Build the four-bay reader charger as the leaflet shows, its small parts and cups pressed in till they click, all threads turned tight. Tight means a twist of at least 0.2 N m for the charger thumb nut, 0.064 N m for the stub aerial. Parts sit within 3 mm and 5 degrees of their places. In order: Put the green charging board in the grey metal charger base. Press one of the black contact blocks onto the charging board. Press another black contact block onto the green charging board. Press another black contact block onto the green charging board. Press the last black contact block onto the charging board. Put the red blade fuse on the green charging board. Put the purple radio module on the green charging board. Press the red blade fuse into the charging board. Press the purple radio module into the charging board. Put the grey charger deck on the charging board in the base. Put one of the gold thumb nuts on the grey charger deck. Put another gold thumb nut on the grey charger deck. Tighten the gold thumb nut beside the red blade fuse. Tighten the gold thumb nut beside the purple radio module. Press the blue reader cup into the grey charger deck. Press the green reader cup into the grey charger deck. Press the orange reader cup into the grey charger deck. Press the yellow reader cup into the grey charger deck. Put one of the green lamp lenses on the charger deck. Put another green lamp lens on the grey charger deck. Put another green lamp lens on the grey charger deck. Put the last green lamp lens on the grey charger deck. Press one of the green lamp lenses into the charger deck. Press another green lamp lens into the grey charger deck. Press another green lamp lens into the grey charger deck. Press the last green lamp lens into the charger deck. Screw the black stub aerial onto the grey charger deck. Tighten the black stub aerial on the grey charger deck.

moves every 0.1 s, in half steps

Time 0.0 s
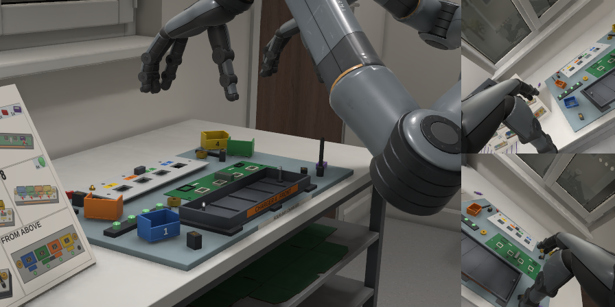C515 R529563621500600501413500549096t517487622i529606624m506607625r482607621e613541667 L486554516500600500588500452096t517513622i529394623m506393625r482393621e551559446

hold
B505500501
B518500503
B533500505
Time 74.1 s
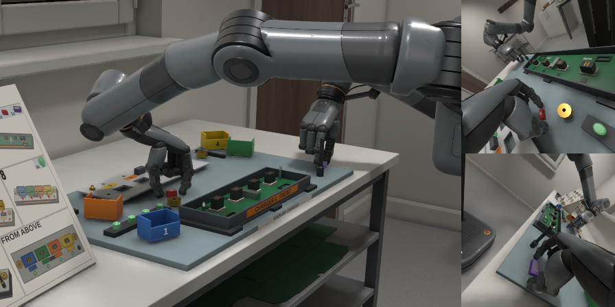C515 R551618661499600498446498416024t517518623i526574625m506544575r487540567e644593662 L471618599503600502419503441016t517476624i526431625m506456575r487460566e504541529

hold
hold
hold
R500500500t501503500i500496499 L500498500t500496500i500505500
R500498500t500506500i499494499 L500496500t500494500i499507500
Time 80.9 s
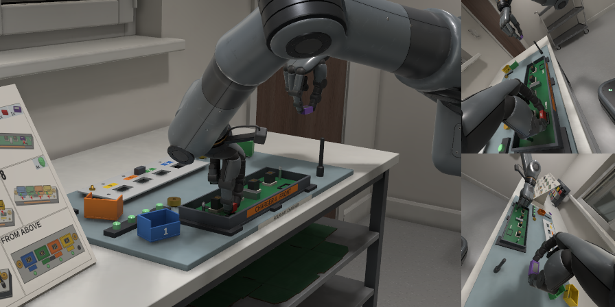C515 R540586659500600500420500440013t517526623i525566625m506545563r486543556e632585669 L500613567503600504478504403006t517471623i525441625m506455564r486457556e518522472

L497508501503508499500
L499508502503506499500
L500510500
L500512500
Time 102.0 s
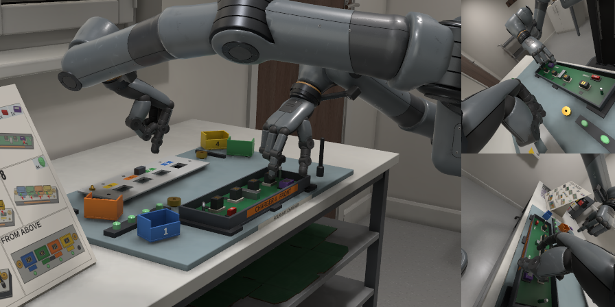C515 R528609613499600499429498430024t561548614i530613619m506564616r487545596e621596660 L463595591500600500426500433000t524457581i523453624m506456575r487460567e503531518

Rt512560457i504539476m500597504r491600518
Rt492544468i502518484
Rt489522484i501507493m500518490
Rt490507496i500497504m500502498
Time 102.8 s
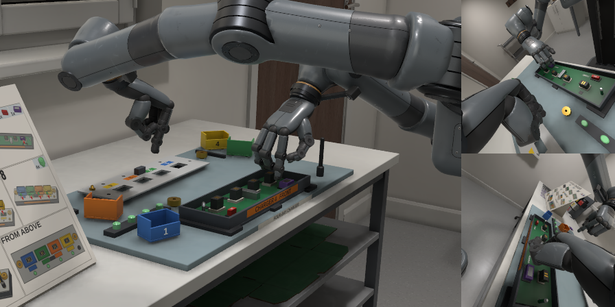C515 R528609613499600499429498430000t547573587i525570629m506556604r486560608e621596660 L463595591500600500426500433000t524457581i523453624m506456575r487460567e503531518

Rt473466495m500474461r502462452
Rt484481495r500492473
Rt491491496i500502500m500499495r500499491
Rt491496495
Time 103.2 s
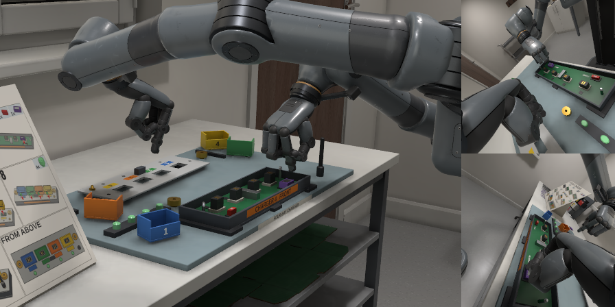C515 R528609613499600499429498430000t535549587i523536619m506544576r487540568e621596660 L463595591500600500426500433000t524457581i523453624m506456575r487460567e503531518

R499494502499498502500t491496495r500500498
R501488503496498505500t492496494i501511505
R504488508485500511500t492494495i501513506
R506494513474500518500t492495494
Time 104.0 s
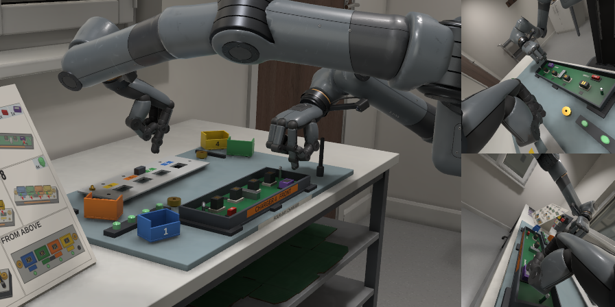C515 R529609615480594473433467434000t535547586i522532616m506544575r487540567e635602654 L463595591500600500426500433000t524457581i523453624m506456575r487460567e503531518

R501510503t493493495i502520509
Rt494493494i501515507
Rt494492495i502520509
Rt494492495i501517508
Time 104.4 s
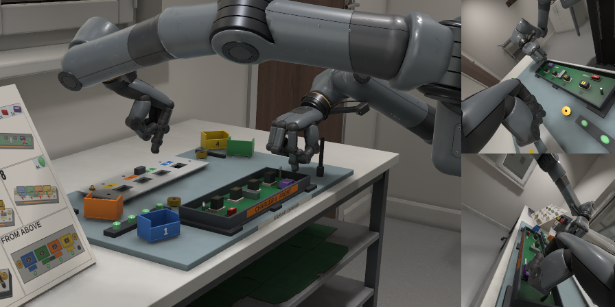C515 R529610615480594472433466434000t535544585i522535617m506544575r487540567e636602654 L463595591500600500426500433000t524457581i523453624m506456575r487460567e503531518

Ri502521510
Rt497498497i501509504
Rt498500498
Rt498500498
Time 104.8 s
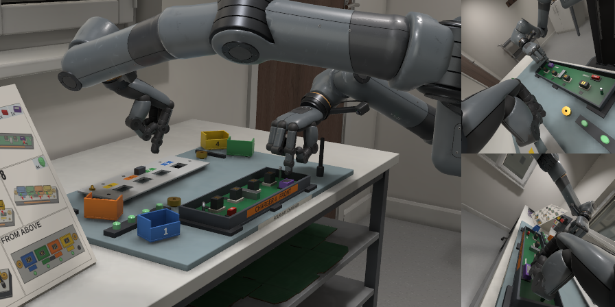C515 R529610615480594472433466434000t528541582i524552625m506544575r487540567e636602654 L463595591500600500426500433000t524457581i523453624m506456575r487460567e503531518

Rt497501498i500498499
Ri500497499
Rt498502499i500497499
R501506498500502500500i500497499
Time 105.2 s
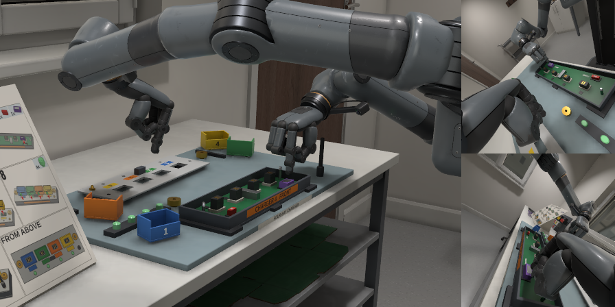C515 R529610615480594472433466434000t525542581i524548624m506544575r487540567e636602654 L463595591500600500426500433000t524457581i523453624m506456575r487460567e503531518

R501514498498502499500t499501499
R501514498t499501499
R500510500
R500510500i500499500
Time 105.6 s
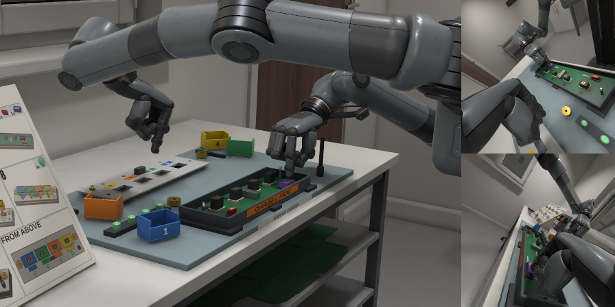C515 R529613615480594472432466435000t524543581i523547623m506544575r487540567e637603653 L463595591500600500426500433000t524457581i523453624m506456575r487460567e503531518

R500510500t499501500
R500510500i500501500
R500514500i500501500
R500516500
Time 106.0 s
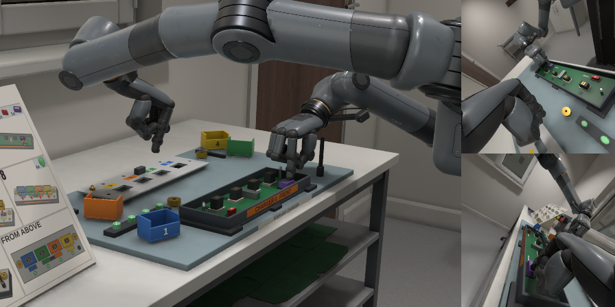C515 R529613615479594471433465435000t523543581i523546623m506544575r487540567e638603652 L464595591500600500426500433000t524457581i523453624m506456575r487460567e503531518

R500520500i500502501
R499524497
R499528497
R498532499
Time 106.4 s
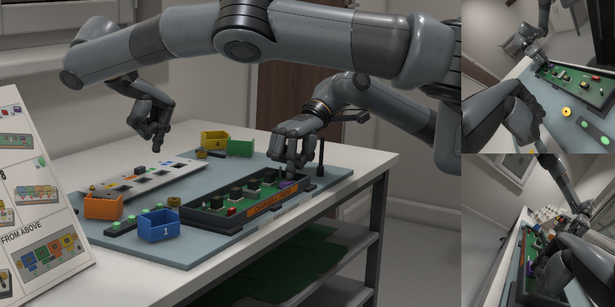C515 R529614615478593471433464435000t523543581i523546624m506544575r487540567e638603652 L464594591500600500426500433000t524457581i523453624m506456575r487460567e503531518

R498536499
R498538499
hold
hold
R498528499
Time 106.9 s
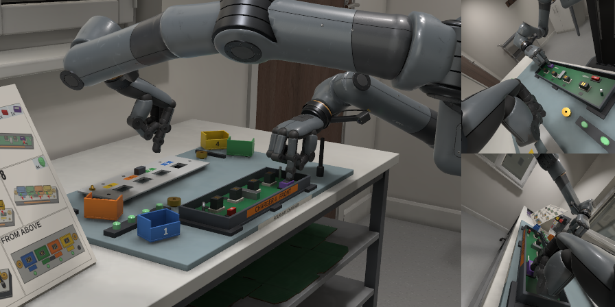C515 R529614615478593471433464435000t523543581i523547624m506544575r487540567e638603652 L464594591500600500426500433000t524457581i523453624m506456575r487460567e503531518

R499520497
R499510497
R499502497
R499494497
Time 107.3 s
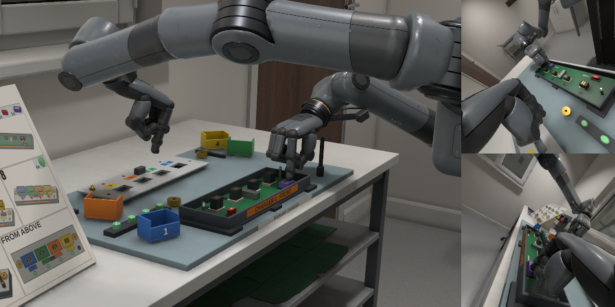C515 R529613615480594471433466435000t523544581i524548624m506544575r487540567e638603653 L463595591500600500426500433000t524457581i523453624m506456575r487460567e503531518

R501484498
R502466501499500502500e493498502
R502454501499500504500i500499500e490498503
R500460500
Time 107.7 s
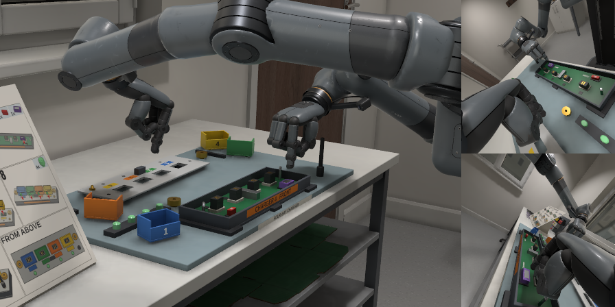C515 R529606615478593471433464435000t523544581i524548624m506544575r487540567e636602653 L463595591500600500426500433000t524457581i523453624m506456575r487460567e503531518

R500476500499500502500
R500488500i500499500
hold
hold
hold
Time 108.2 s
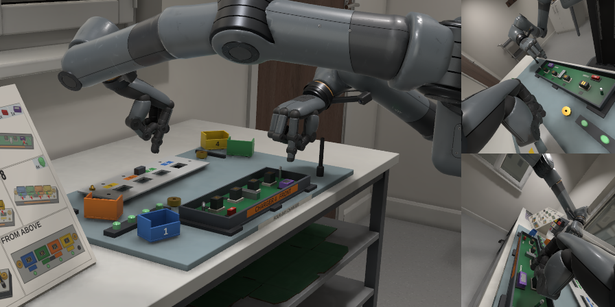C515 R529603615478593471433464435000t523544581i524547624m506544575r487540567e635602654 L463595591500600500426500433000t524457581i523453624m506456575r487460567e503531518

Rt500501502i500503501m500500501
Rt499499515i502517504m500501511
Rt497482536i503532505m500513532
Rt494454539i505548500m500542545
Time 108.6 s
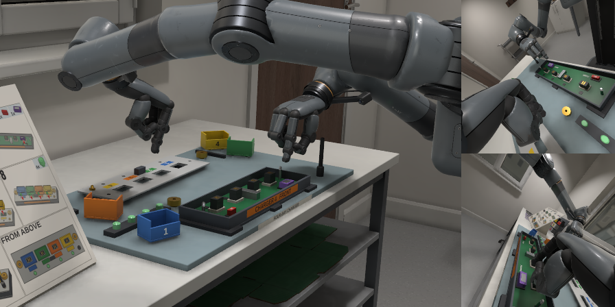C515 R529603615478593471433464435008t521535609i526570629m506550600r487540567e635602654 L463595591500600500426500433000t524457581i523453624m506456575r487460567e503531518

Rt495450524m500554535
Rt497462505i503527495m500543516
Rt499482497m500526501
Rt500493498m500512499
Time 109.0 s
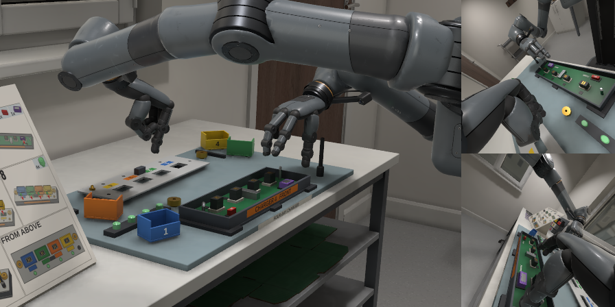C515 R529604615478593471433464435096t517489622i529604624m506603625r487540567e635602654 L463595591500600500426500433000t524457581i523453624m506456575r487460567e503531518

hold
hold
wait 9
R497494501500502500500t500505501i500499500m500499499 L502492494500498500500
R493488502501506498500t500513502i499493501m500494500 L504482484500494500500
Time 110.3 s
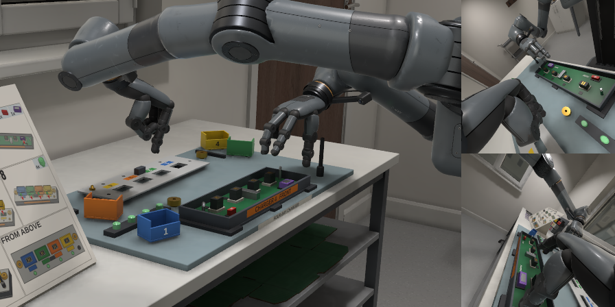C515 R529603615478593471433464436096t517489622i529604624m506606625r487540567e635602654 L463594591500600500426500433000t524457581i523453624m506456575r487460567e503531518

R480486501503512499500t500517501i499489500m500488500 L508468460500484500500
R464492504503518497500t500514500i499492499m500488500 L514460435500472500500
R449496504506524496500t500511500i500495498m500488500 L517466410500462500500
R438498505507530494500t500512500i499494499m500488500 L520480394500456500500
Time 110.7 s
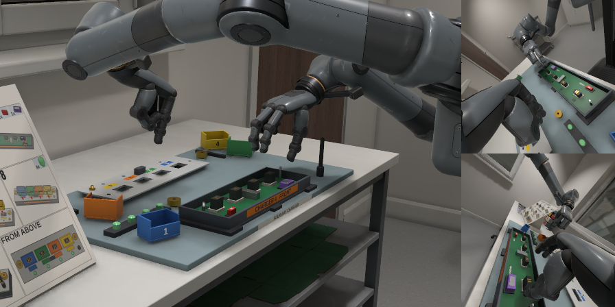C515 R521601616477594476424467444068t517507623i528591625m506592625r487540567e629602655 L466587577500600500441500419000t524457581i523453624m506456575r487460567e507522498

R433498507507532492500t500515500i499489500m500488500 L523492389501452498500
R431498506507534492500t500514500i499488500m500488500 L523498387501452498500
R433500509505534493500t500510500i499488500m500488500 L523500387498452499500
R433500509505534493500t500507500i499488500m500488500 L523500393498454499500
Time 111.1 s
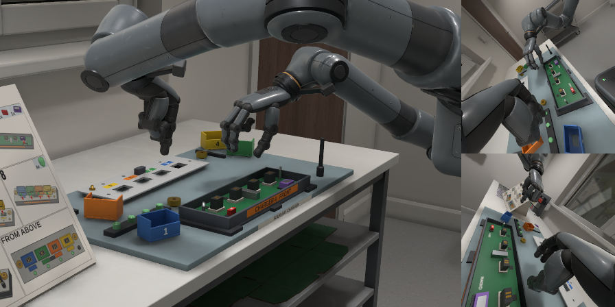C515 R507601618478597486411474463037t517523624i526577625m506576625r487540567e616601653 L471586552499600500474500403000t524457581i523453624m506456575r487460567e521518470

R431500508505534491500t500501500i499489500m500493500 L520500407501460498500
R431500508505534491500t500502500i500495500m500495500 L515500427501468498500
R431500508504534491500t500500499i500499500m500499500 L509502454498480499500
R430500510504534491500t500506499i500498499m500497499r500500499 L505500476498492499500
